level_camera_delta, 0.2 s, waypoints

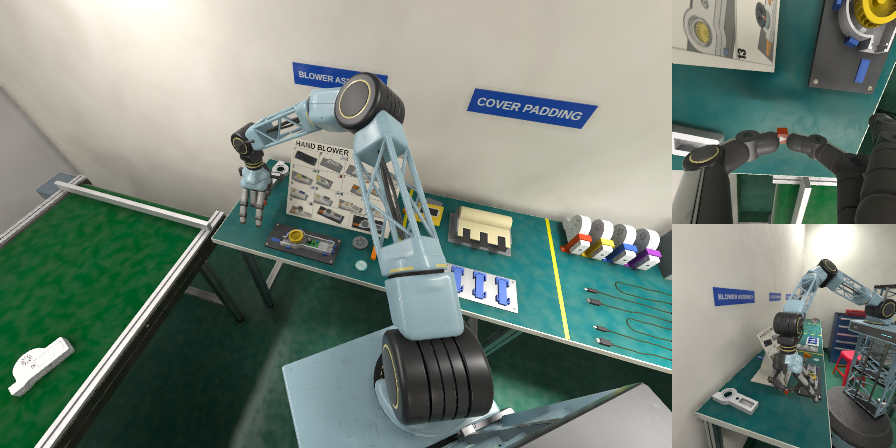R -282 826 767, -2 100 -5, -24 -5 -97, 7, tips 0 -18 158, 30 113 166, 0 13 160, -30 113 166. Camera 1715, 0 78 62, 100 0 0

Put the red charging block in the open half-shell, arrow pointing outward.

R542480471500470499493t500503499i500500500m500496497r500501500
